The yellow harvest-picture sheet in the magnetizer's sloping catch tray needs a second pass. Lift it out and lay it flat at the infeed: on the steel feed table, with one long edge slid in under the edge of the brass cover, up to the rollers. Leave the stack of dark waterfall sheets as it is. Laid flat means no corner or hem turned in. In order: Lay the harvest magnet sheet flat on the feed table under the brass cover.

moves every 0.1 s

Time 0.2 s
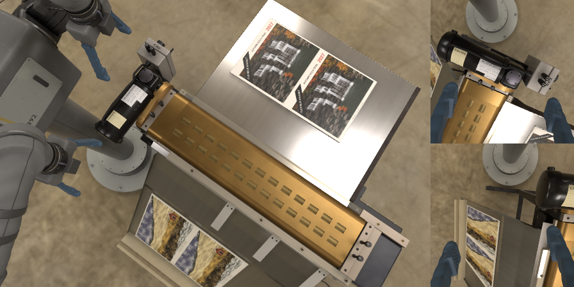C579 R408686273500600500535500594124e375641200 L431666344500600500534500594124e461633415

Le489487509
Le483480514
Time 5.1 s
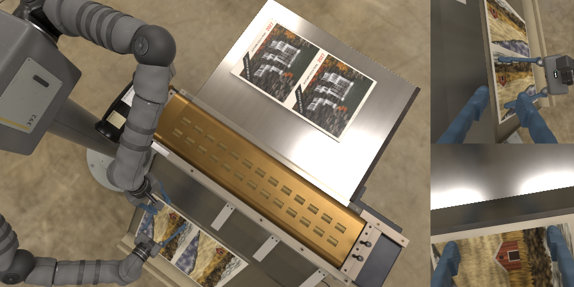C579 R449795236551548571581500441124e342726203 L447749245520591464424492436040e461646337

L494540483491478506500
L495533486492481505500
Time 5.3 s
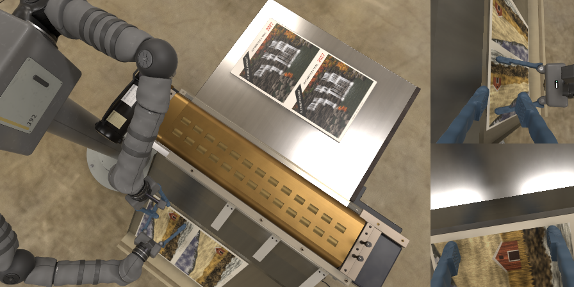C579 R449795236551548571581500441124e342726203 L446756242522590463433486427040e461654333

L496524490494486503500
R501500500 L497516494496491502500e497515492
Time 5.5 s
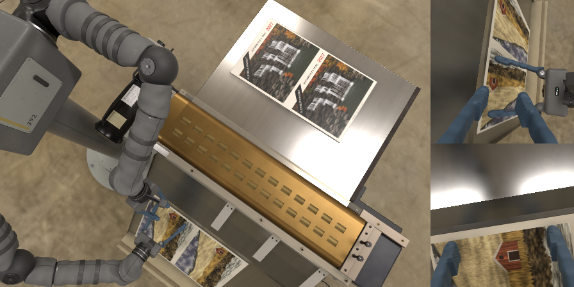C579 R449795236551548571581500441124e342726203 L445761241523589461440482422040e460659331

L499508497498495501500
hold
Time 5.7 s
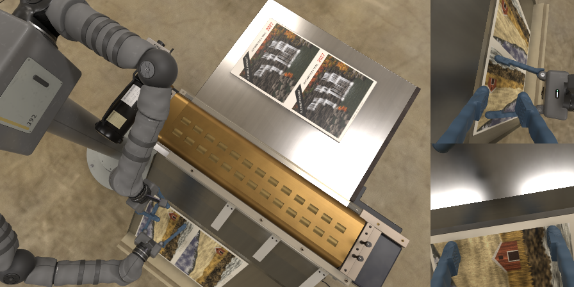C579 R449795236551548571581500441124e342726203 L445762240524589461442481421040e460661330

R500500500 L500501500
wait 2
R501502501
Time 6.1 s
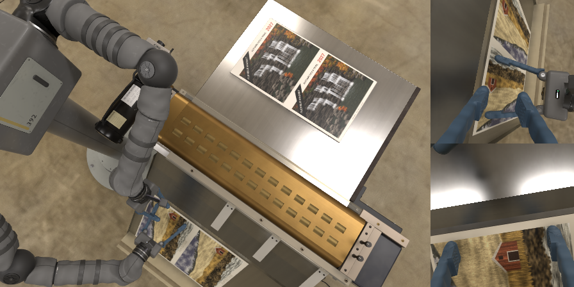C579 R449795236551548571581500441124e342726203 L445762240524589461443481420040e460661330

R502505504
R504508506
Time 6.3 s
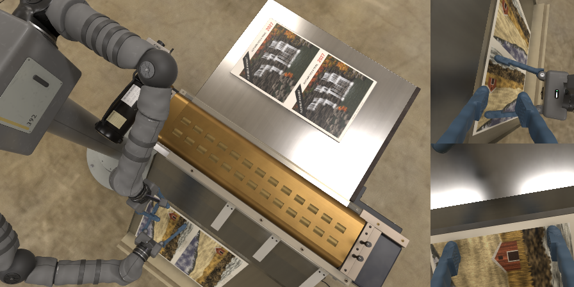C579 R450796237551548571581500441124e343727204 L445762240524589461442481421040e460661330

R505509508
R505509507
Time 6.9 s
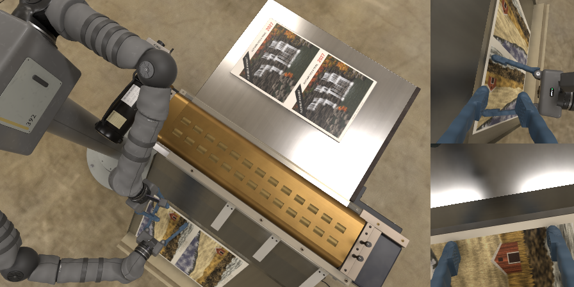C579 R451797237551548571581500441124e344727205 L445762240524589461442481421040e460661330

R507511509
R508511509500500500490
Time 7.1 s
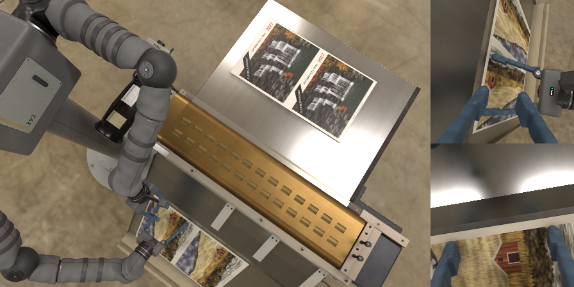C579 R451797237551548571581500441124e345727205 L445762240524589461442481421040e460661330

R508511508
R508511509500500500490
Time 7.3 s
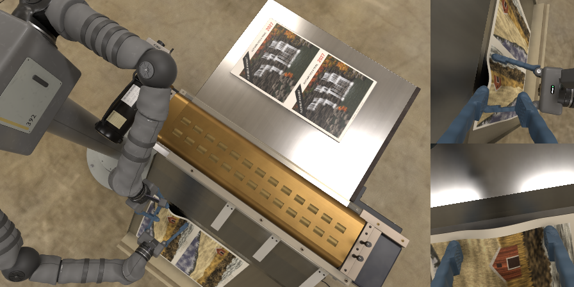C579 R452797236551549571581500441115e345727205 L445762240524589461442481421040e460661330

R508511510500500500490 L501500500
R507511511500500500490
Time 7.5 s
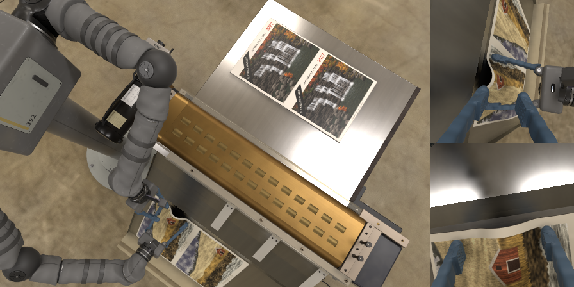C579 R452797236551549571581500441108e346727205 L445762240524589461442481421040e460661330

R506511512500500500490
R506511513500500500490
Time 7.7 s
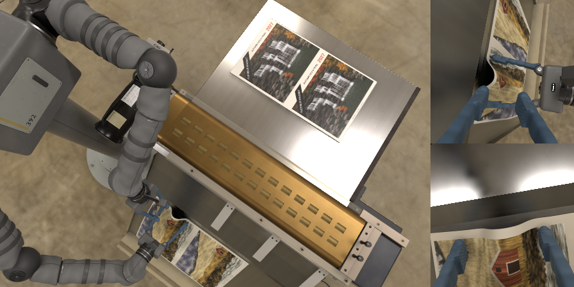C579 R452797235551549570581500441101e346727205 L445762240524589461442481421040e460661330

R506511514501500500490
hold
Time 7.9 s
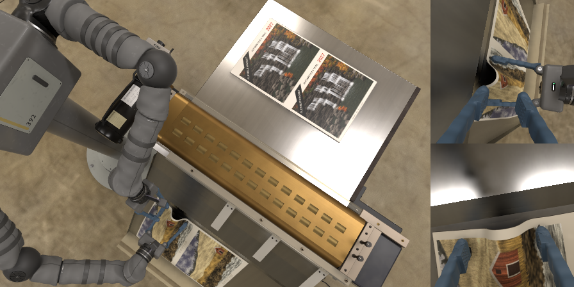C579 R452797235551549570581500441096e347727205 L445762240524589461442481421040e460661330

R505510516501500499495
hold
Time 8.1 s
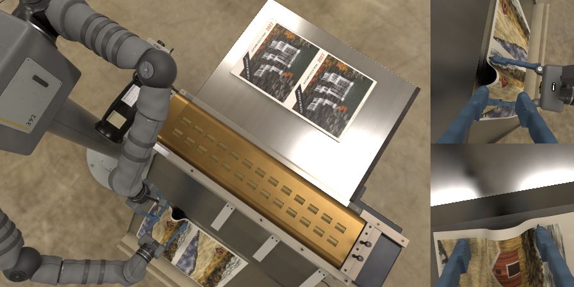C579 R452797235551549570581500441094e347727205 L445762240524589461442481421040e460661330

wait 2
L503504499
L505509498
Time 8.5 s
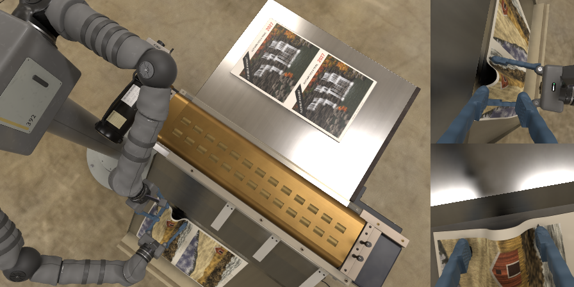C579 R452797235551549570581500441094e346727205 L445762240524589461442481421040e460661330

L507517495
L510524493
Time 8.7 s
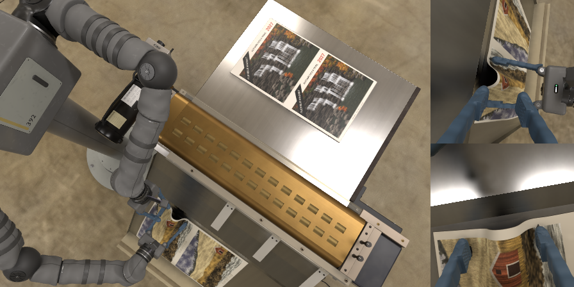C579 R452797235551549570581500441094e346727205 L446765239524589461442481421040e460663330

L512529491
L512531490
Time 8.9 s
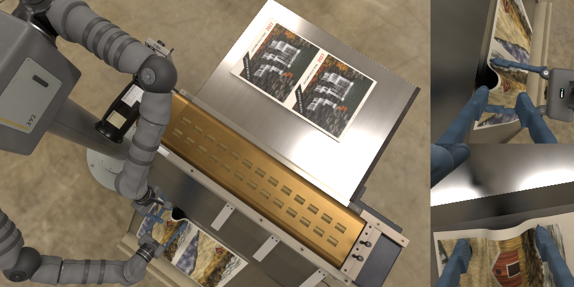C579 R452797235551549570581500441094e346727205 L448769238524589461442481421040e459667329

L511530491
L509529492500501499500
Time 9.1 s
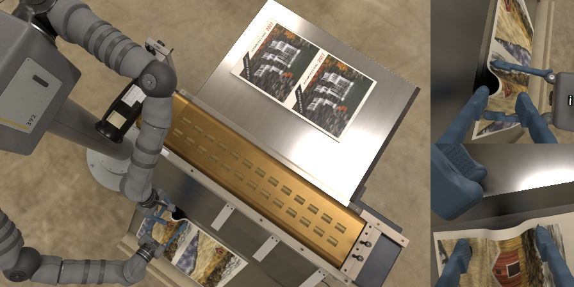C579 R452797235551549570581500441094e346727205 L449775236524589462442481420040e458672328

L507526493e493519492
L506524493e493518492
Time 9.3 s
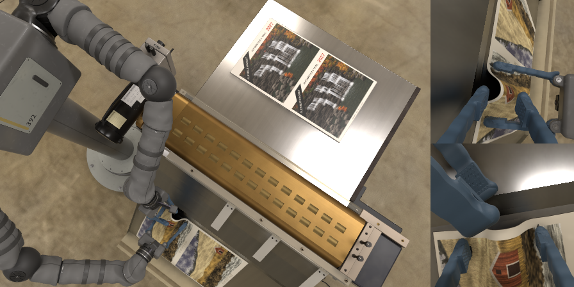C579 R452797235551549570581500441094e346727205 L451780235524589462442482421040e457676326

L504522492e493517493
L504521492e492518493
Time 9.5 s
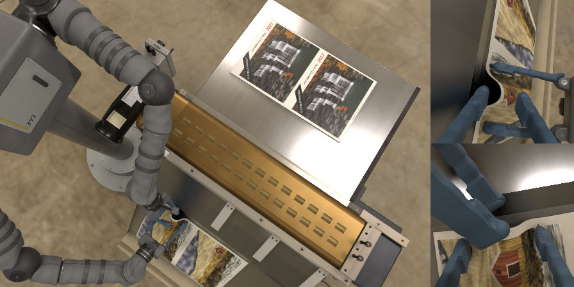C579 R452797235551549570581500441094e346727205 L451784233524589461442482421040e456679325

L502520490e491518492
L502518488e490517491
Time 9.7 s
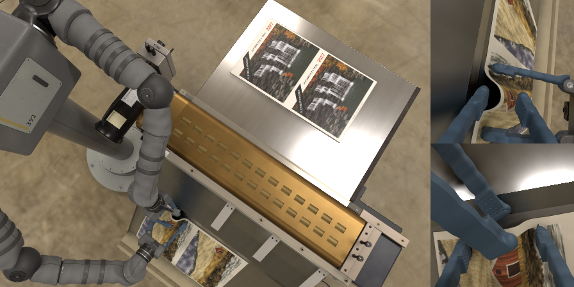C579 R452797235551549570581500441094e346727205 L452787232524589461442482421040e454682324

L500516488e489516491
R505510516500500499519 L501514488
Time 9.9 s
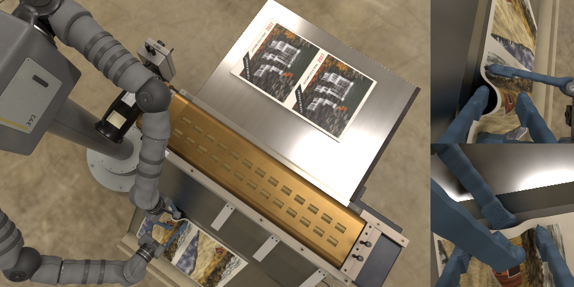C579 R452797235551549570581500441094e346727205 L452790229524589461442482421040e452685322

R503508513 L499510490
R500506509501499499528 L500507493499500500497
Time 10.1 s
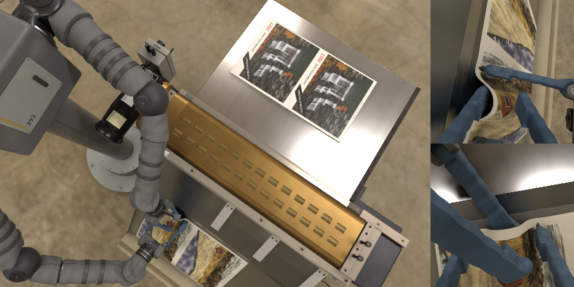C579 R452797235551549570581500441093e346727205 L452792227524589461442482421040e450687320

R495502502 L501503496e498508501
R488496491501500499518 L503501496498500499500
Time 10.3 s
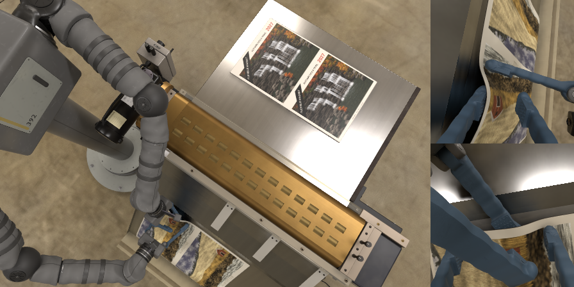C579 R452797236551549571581500441122e346727205 L452793227524589461442481421040e450689321

R479489477 L506499493497499496500
R470483466 L512499491495498493500
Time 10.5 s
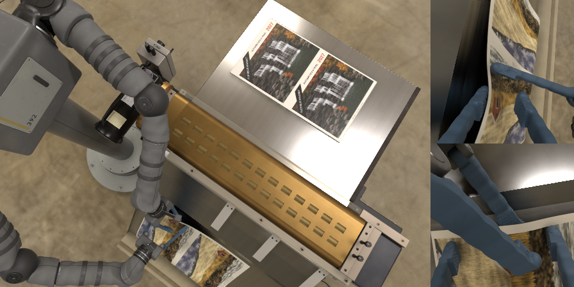C579 R450796234551549571581500441124e343726203 L452793226525588460442481421037e450690321

R464480460501500499500 L518500487493497489491
R460477458502499498500 L522499484491497487489
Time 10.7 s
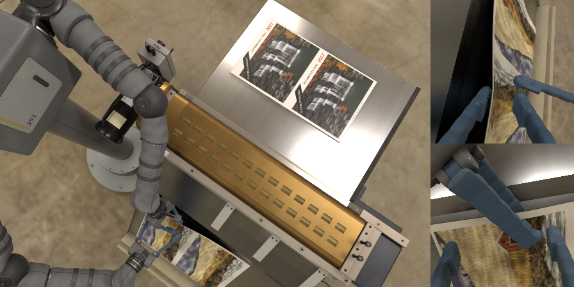C579 R443793226552548571581500441124e337723200 L456793224531585457442481421028e449691320

R458474459505499496500 L523498482490497486500
R458471461507499495500 L522498484490497487500
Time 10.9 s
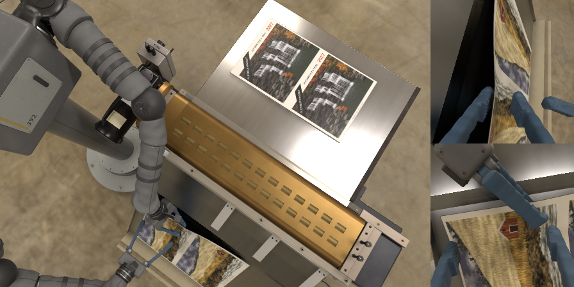C579 R435788218552546572581500441124e331720197 L460793221538579453442481421026e447693319

R462471466509500494500 L517498487492497489500
R466473471509500494500 L512499491494498492474
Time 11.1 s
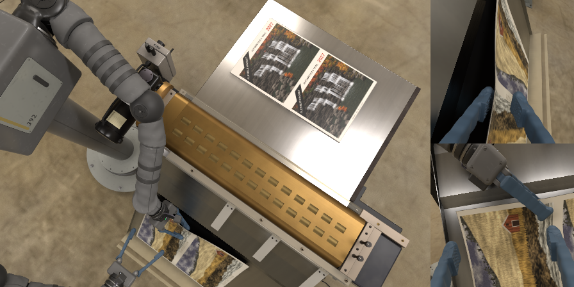C579 R428783212554541574581500441124e326717195 L463793218545574449442481421026e445696318

R475478479508500494500
R483485486505499496500
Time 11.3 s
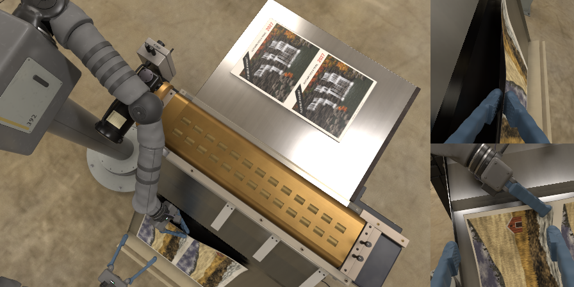C579 R422779208556535575581500441124e323715195 L464792217548571448442481421001e444697318

R491492493503499498500 L501500499
R496497497
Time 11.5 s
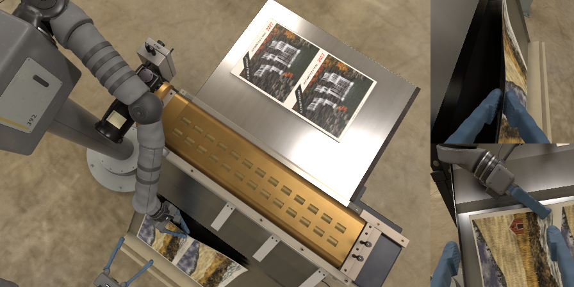C579 R421777206556532576581499441124e322715194 L465792217548571448442481421001e444697318

hold
hold
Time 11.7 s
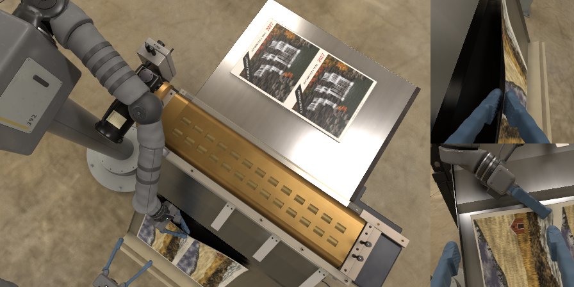C579 R420777206556532577581500441124e322715194 L465792217548571448442481421001e444697318

hold
R499498499 L499495498
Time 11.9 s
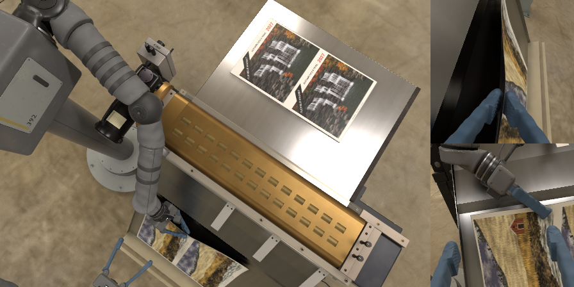C579 R420777206556532577581500441124e322715194 L465792217548571448442481421001e444697318

R497495498501500499500 L497488496
R493489495 L494477492501500499500e500480492
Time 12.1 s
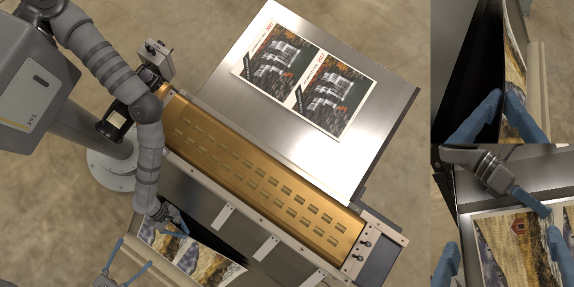C579 R420776206556532577581500441124e322714194 L464791216548571448442481421001e444696317

R489485493502500499500 L491466489e500472489
R485479489502500498500 L488452486502500498500e500462487
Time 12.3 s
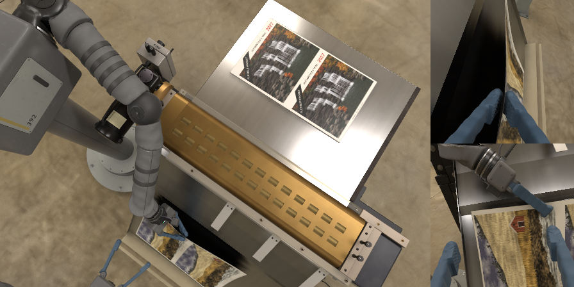C579 R418774204556531577581500441124e320713193 L463786214548571448442482421001e444692316

R482474487503500498500 L486440485e500456488
R480469485503500498500 L486432486502499498500e500450490
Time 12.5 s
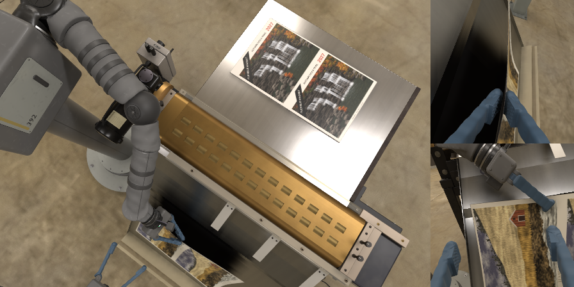C579 R415769202556529577581499441124e317711193 L460776212548571449441483421001e444685314

R478466484504500498500 L487427488e500447493
R477466484504500498500 L490425492e501445497
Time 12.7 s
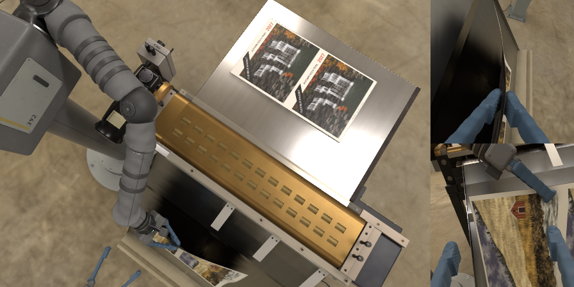C579 R411764199557527578581500441124e314707191 L458764210549571450442484420001e444676312

R476466484504500497500 L493423496501500499500e502444502
R478467484503500497500 L496423500e503444507
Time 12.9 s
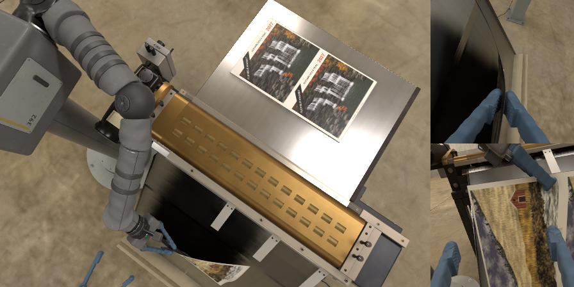C579 R407758197557524578581500441124e311704190 L456750209550571450442485420001e445666312

R479469485503500497500 L498422503501500499500
R483474487503500498500 L499422504501500499500
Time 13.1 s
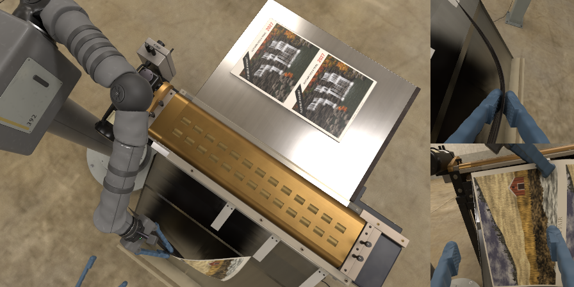C579 R403752194558522578581499441124e308700190 L456737209550571451442485420001e446656314

R485478490 L500422506501500499500
R490484493502499499500 L500423507
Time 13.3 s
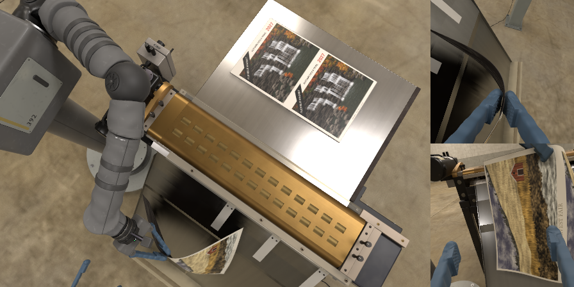C579 R401748192558520579580500441124e306698189 L456723210550571451441486420001e446647317

R493489495 L501423508501500499500
L500423508
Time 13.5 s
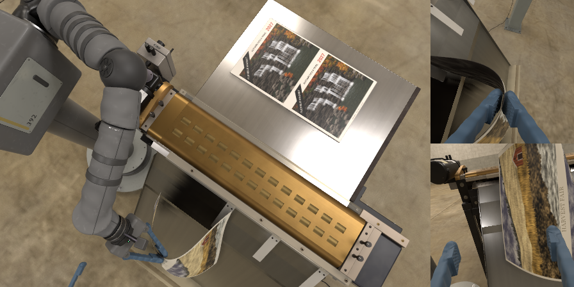C579 R399746191558520579581500441124e305697189 L456713211550571451441486420001e446639320

L501422508
L500424508
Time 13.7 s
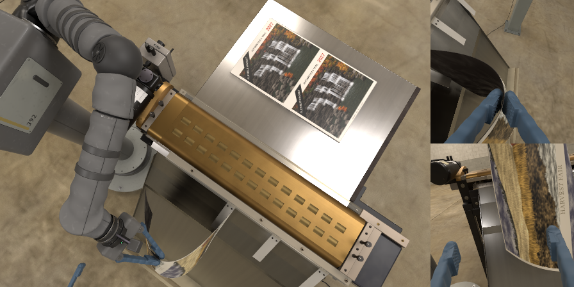C579 R399745191558519579581500441124e305696189 L456696213550572451441487420001e445632323

R500500500 L501428508
L501438507
